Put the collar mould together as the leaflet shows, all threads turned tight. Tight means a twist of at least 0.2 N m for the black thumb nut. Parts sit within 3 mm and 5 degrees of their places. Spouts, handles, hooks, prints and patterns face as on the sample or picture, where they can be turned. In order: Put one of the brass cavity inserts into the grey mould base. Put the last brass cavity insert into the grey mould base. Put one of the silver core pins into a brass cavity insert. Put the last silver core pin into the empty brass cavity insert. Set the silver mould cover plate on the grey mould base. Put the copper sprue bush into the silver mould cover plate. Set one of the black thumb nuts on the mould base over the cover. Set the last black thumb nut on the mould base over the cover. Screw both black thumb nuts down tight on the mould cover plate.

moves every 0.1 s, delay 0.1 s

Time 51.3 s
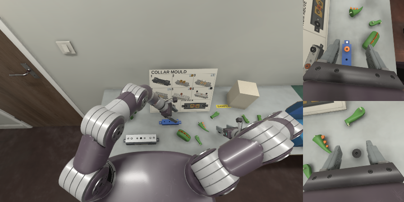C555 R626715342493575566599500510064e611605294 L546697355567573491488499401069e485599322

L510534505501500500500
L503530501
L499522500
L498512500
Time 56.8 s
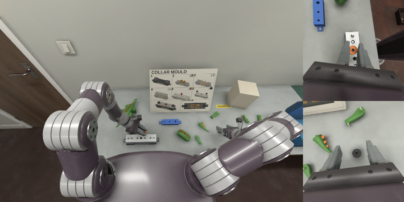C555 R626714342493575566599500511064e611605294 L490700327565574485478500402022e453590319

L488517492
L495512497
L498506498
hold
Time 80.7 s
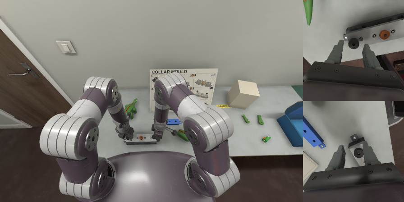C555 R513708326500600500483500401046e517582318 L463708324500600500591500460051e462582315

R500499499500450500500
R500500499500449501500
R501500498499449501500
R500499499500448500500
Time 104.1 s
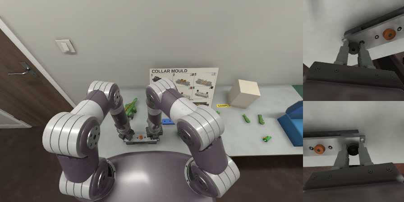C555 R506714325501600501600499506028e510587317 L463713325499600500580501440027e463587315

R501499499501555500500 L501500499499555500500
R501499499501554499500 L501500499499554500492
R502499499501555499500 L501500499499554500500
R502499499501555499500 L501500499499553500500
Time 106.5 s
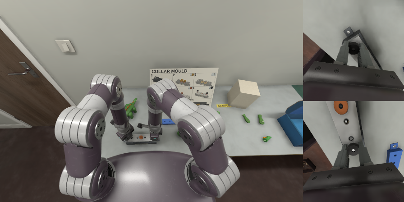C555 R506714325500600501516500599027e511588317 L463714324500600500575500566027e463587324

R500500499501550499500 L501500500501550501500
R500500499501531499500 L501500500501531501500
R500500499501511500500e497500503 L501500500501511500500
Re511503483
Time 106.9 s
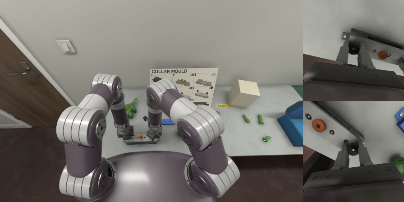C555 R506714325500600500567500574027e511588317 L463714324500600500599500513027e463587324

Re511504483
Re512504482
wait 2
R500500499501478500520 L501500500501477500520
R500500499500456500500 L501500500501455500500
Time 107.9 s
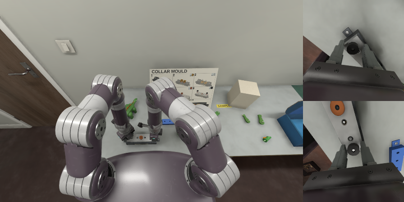C556 R506715325500600500502500600048e510588318 L463714324500600501566500575047e464587323

R501499499500448500500 L501499499501448500500
R501499498500448500500 L501499499501448500500
R501500498499448500500 L500499499500447500500
R501500499499449500500e497500506 L500499500500448500500e499501499
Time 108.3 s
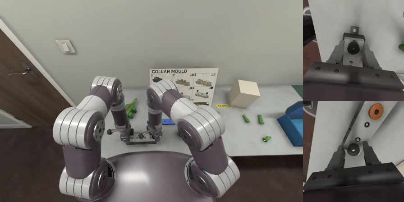C555 R506715325500600500430500571047e511588317 L463714324499600501493499600047e464587321

R501500499500448500500 L500500500501448500500
R501499499500448500500e500500498 L500500499501447500500
R501499499500449500500e499499500 L501499498500448500500e499500494
R500499499500448500500e485498520 L501499499500448499500
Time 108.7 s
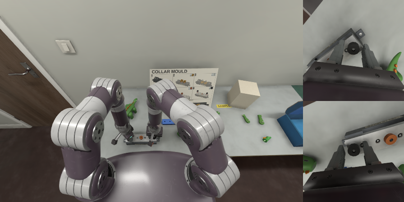C556 R506715325501600500400501501047e511588317 L463714324499600501424499565047e463588320

R500499499499448500500 L500499500501447500500
R501500498501449500500e503501493 L499499500501448500500
R501500499501449500500e502501494 L500500498500449500500
R501499499500448500500 L501499498501448500500
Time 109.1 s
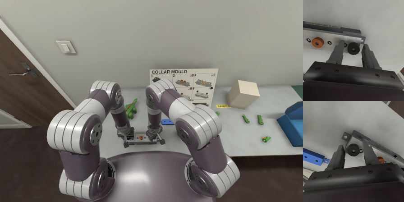C556 R506715325501600500429501429047e510588317 L463715324499600501400499491047e463588317

R500499499499448500500e500499501 L500499499501448500500
R500500499499452500500e500500500 L500499500500452500500
R500499500500470500500e501500499 L500499500500470500500
R501499500500490500500e483498525 L500499499500490500500
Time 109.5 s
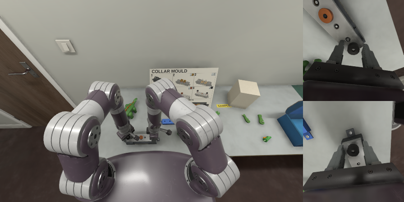C555 R506714325501600500499500400047e510588317 L463714325499600501435500424047e463587316

Re483498526 L501499499
R501499498500500500500e482498526
hold
hold
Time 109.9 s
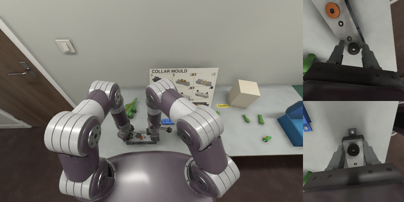C555 R506714326502600501508501400047e510588317 L463714325499600500442500419047e463587316

R501500499500523500472 L500499499500523500472
R500500499501546500500 L500499499500546500500
R500499499501554500500 L500500499500554500500
R500499499501554500500 L501499500500554500500
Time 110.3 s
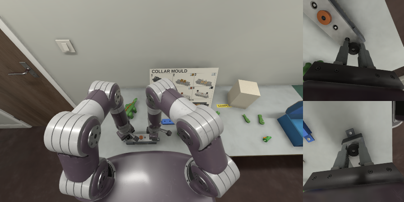C555 R506714325502600500475501403028e510588317 L463714324499600501418499443028e463587316

R500499499501555500500 L501499500500555500500
R500499500501555499500 L501499500499555500500
R500499500501554499500 L501499500499554500500
R501499500501554499500 L501499500499554500500
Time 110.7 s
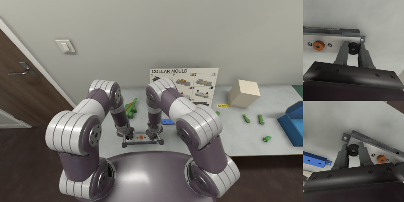C555 R506714325501600499412500453028e510588318 L463714324499600501402499521028e463587318

R501499500501554499500 L501499500499554500500
R501499500501554498500 L501499500499554500500
R501499500501554498500 L501499500499554501500e500501506
R501499500500554498500 L501499500499554501500
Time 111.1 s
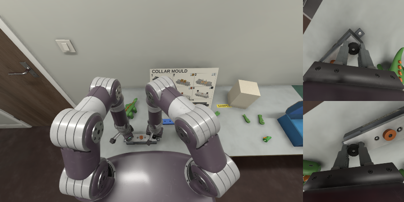C555 R506714325499600500406499533028e510587320 L463714324500600502449499586028e464587320

R502499500499554499500 L501499500499554501500
R502499500500554500500 L501499499499554501500
R502499500500554500500 L502499499499554502500
R503499500500554500500 L501499499499554502500
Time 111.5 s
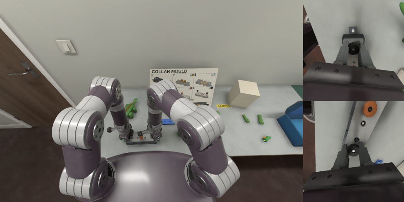C555 R506715326500600500459500591028e511589317 L463715325501600501528499596028e463588322

R503499500501554500500 L502499499499554501500
R503499500501550499500 L501499499499550502500
R503499499501532499500 L501499499499532502500
L501499499500511502500
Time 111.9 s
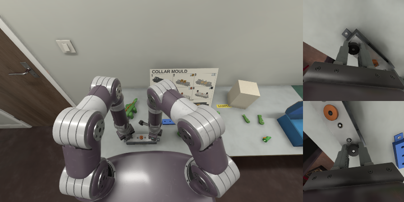C555 R506715325499600500537500593028e512589317 L463715325501600501588499547028e463588322

hold
R503498499501500499500
hold
R503498499501495499519 L501499499500496501519
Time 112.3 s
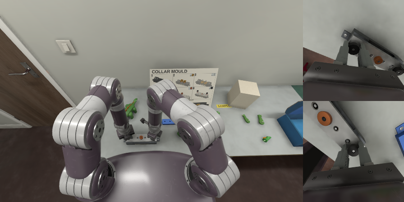C555 R506715326499600500547500588028e511589317 L463715325501600500593499538028e463588322

R503498499500476500500 L501499499500477501500
R502499498500456500500 L501499499500456501500
R501500498500447500500 L501499499500446501500
R500500499500445500500 L501499499500445501500
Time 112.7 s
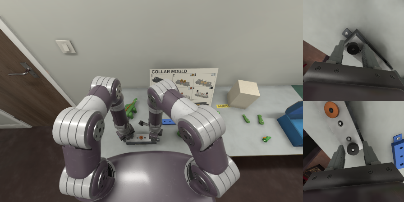C555 R506715325499600500515500599047e511588317 L463715325500600501575499566047e463588322

R500500499500446500500 L500499499500446500500
R500499499500445500500 L500499499500446500500
R500499499499446500500 L500499499501446500500
R501499499499447499500 L501499499501446500500
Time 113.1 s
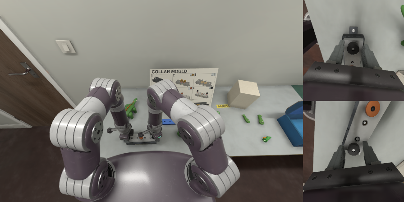C555 R506715325500600500437500577047e511588317 L463714325500600500502500600047e463588320

R501499499500447500500 L501499499500446500500
R500499499500446500500 L500499499500446500500
R500499500499446500500 L500500499501446500500
R500499500499446500500 L500500499501446500500
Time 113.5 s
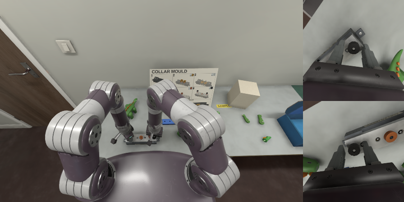C555 R506715325501600500400501507047e511588317 L463714325499600501428499570047e463588317

R501500499500447500500e501501498 L500499500501447499500e500500500
R501500499500447500500e502501495 L500499499501447499500
R501499499500446500500 L500499498500445500500
R501499499499445500500 L500499499500445500500
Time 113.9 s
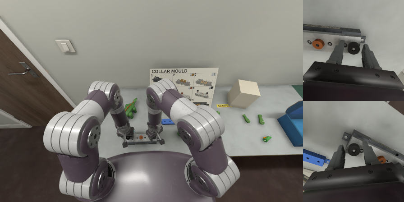C555 R506714326501600500427501432047e511587317 L463714324499600501400499496047e463587315

R500499500499446500500 L501499500500446500500
R500499499500451500500 L501499500501450500500
R500499499500469500500 L500499499501468500500
R501499498500490500500e480498529
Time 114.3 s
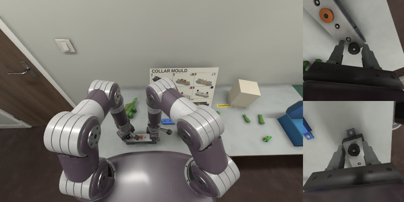C556 R506713325501600501499501400047e511587316 L463713324499600501435500424047e463587316

Re480498528
Re481498528
Re481498528
Re481498528
hold
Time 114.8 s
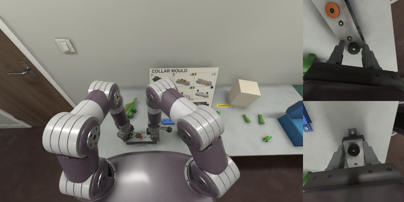C555 R506713326502600500507500400047e510587317 L463713325499600501442500419047e463587315

hold
R500500499501523500472 L501499499500523500472
R500500500501546500500 L501499499499545500500
R500499500501553500500 L500500499499553500500
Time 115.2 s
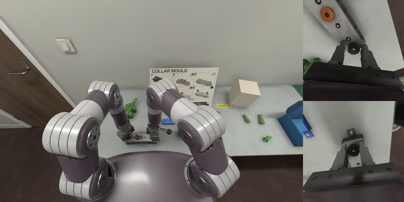C555 R506713325502600501484501401028e511587316 L463713324499600501424500435029e463587315

R501499500501554500500 L500500500500554500500
R501499500501554500500 L501500500500554500500
R501499500501554499500 L501500500499554500500
R501499501501554499500 L501500500499555500500
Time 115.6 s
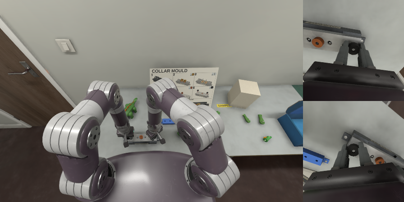C555 R506713325501600500417501444028e511587317 L463713325500600501400499510028e463587316

R501499501501554499500 L501499500499555500500
R501499501501554499500 L501499500499555501500
R501499501500555499500 L502499500499555501500
R502499501500554499500 L502499500499555501500
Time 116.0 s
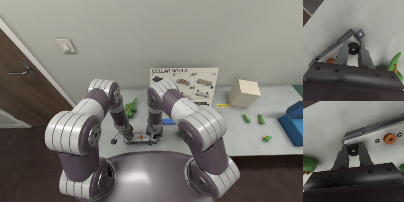C555 R506714325500600499403500523028e512587317 L463713325500600501440499580028e463586317

R502499501501553499500e503500496 L502499500500554501500
R502499501501554499500 L502499500500555501500
R502499501500554499500 L502499500500554501500e501500503
R502498501501554499500e499499502 L502499500500554501500e501500501
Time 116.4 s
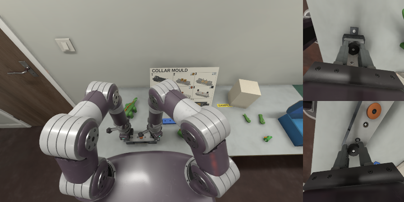C555 R506713325500600499450500587028e513587315 L463712325500600501518500598028e463586314

R502498500501554499500 L502499499500555501500
R503498500501553499500 L502499499500554501500
R503498500501550499500 L502499499500550501500e501501499
R503498500501531500500 L502499499500532501500e502500501
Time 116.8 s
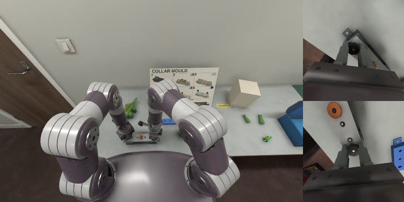C555 R506714325499600500529501596028e512587316 L463713325500600501584500554028e462587314

R503498500501510500500 Le507498536
Le507498536
Le506498537
hold
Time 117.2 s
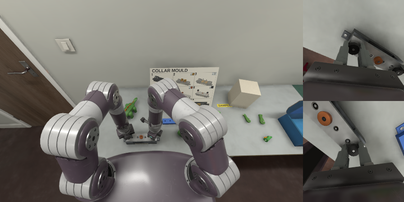C555 R506713326499600500547501588028e512587316 L463712325500600501593500538028e463586315

hold
R503498500501514499500 L502499499500514501500
R503498500501526499500 L502499499500526501500
R503498500502519500500 L502499499499520500500
hold
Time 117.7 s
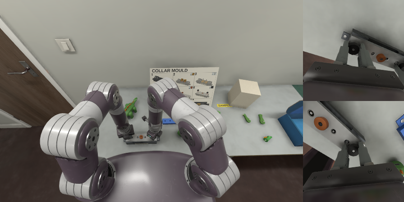C555 R506713326499600499563501578028e512587317 L463712325499600501598500520028e463586314

R503498500501501499500
hold
hold
hold
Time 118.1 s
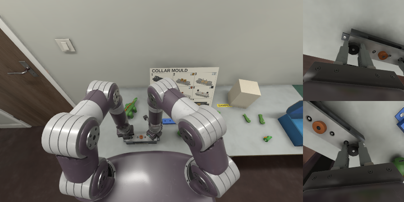C555 R506713326499600500567501574028e512587317 L463712325500600500599500514028e463586316

R502498500501500500519 L501499499500501501528
hold
R503499498 L502499498500501500500
hold
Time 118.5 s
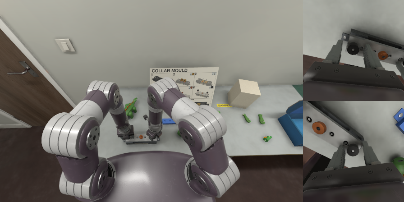C555 R506713326499600501568500574047e512586317 L463712325499600500599501513056e462586315

hold
hold
L500498499
L500491499
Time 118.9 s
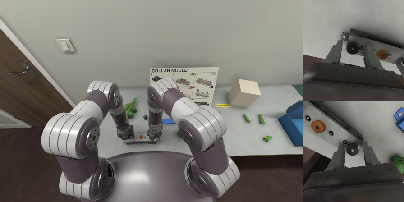C555 R506713326499600501567500574047e512586317 L463712325499600500599501513056e462586315

R500499499500497500500 L500481499
R500499499500480500500 L498471497
R500499499500461500500 L496465493
R500499499500453500500 L490467484
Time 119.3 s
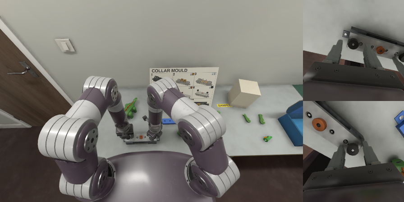C555 R506713325500600500557500582047e511586317 L463705324499600501599501513056e462578314

R500499499500453500500 L484473476
R500499499500455500500e498500504 L482482475
R500499499499457500500e497499506 L484489477
R501500499499457500500 L488494482
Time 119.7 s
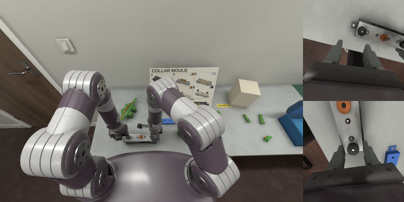C555 R506713326500600500490500599047e511586318 L457693317500600501599500513056e457567306

R501500499499455500500 L492496487
R501499499499453500500 L496497493
R501499499500453500500
R500499499500453501500
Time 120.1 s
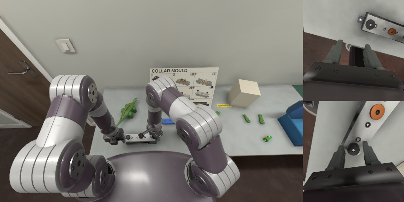C555 R506713326501600499429501570047e510586319 L453691311499600501599500513056e453565301

R500499499499453501500
R501499499499466500500
hold
R500499499501498500500
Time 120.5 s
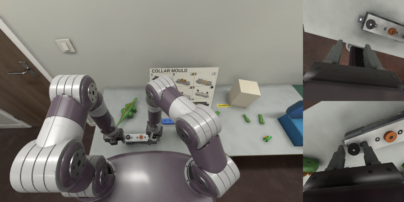C555 R506713325501600499401501513047e510586319 L452692311499600500599501513056e453565301

hold
hold
R501500500500522500472
R501500500500544500500
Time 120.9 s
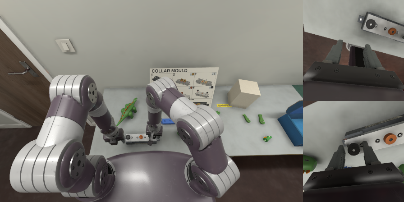C555 R506713326501600500401501511047e510586318 L452691311499600500599501513056e453565302

R500499499500551500500
R501499499501552500500
R501499500501553499500
R501499499500553499500 L500499498
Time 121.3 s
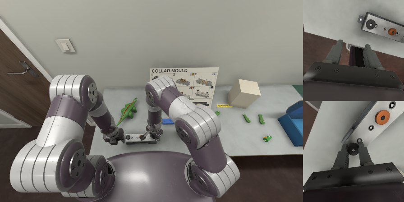C555 R506713325500600500430500571029e510586319 L452692311499600500599501513056e453565301

R500499499500552500500
R500499499501553500500
R500499500501554500500
R500499500501552500500
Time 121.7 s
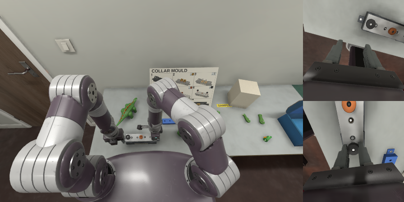C555 R506713326500600500498500600027e511587318 L452691311499600500599501513056e453565302

R500499500501534500500
R500499501501515500500
hold
hold
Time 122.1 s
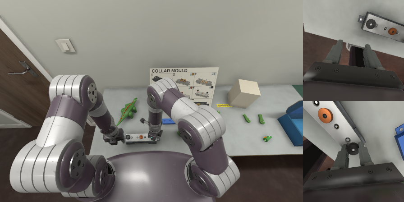C555 R506713326500600500544500590029e511587317 L452691311499600500599501513056e453565302

R500499501500503500527
hold
hold
hold
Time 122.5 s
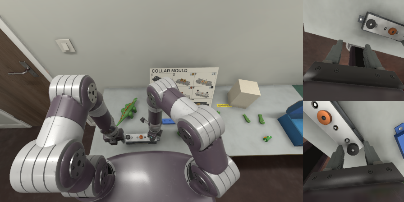C555 R506713326500600500546500589055e511586318 L452691311499600500599501513056e453565302

hold
hold
R501495499
R501487499
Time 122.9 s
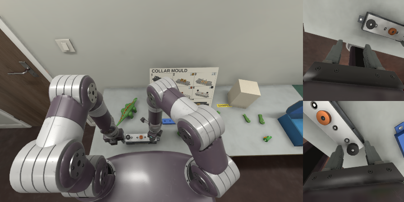C555 R506713326500600500547500588055e511586318 L452691311499600500599501513056e453565301

R502476498
R504467496
R511465491
R520469484
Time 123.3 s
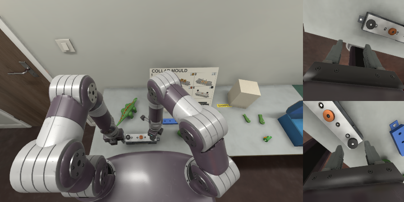C555 R507703325499600500547500588055e512577316 L452692311499600500599501513056e453565301

R526477480
R527485480
R522492484
R515496489
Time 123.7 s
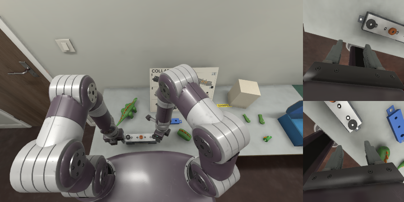C555 R516693319499600501547500588055e521567309 L452691311499600500599501513056e453565302

R509498493
hold
hold
hold
